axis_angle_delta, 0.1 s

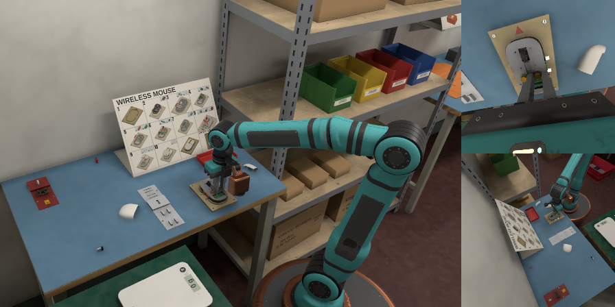R 509 13 845, 0 0 -100, -43 -90 0, 17. Camera -23 1036 1829, 36 -73 -58, -87 -49 8

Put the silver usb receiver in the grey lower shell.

position: 0.1 0.1 1.0; rotation: -0.02 0.18 -0.98 0.3; gripper: 2.7
